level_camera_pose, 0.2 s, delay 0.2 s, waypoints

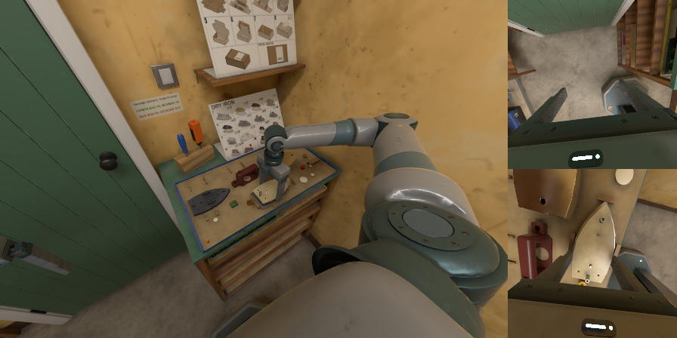R 70 566 454, 0 100 2, 62 1 -79, 93. L -533 478 89, 0 100 0, 83 0 56, 128. Base. Head -34 44. Camera 621, 0 70 71, 100 0 0
R518641364500600502562501421093 L367620272500600500583500556128 B500500500 E500500

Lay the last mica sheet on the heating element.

R517646364500600501561501421097 B500500499
